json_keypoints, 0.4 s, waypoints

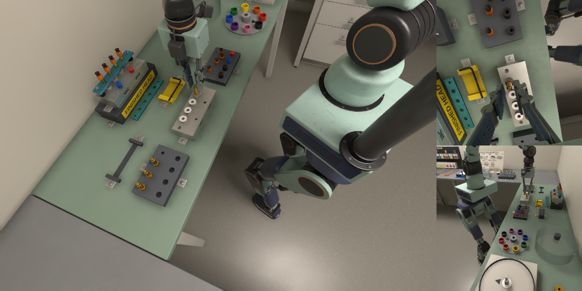R 356 235 954, 1 0 -100, -91 -42 -1, 20. Camera -26 465 1430, 35 -27 -90, -68 -73 -5
{"arm": {"points": [355.8, 234.7, 1074.3, 374.8, 243.5, 954.4, 338.1, 226.5, 954.2]}}

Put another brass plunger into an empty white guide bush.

{"arm": {"points": [337.2, 280.8, 1099.5, 356.3, 289.7, 979.6, 319.5, 272.7, 979.3]}}
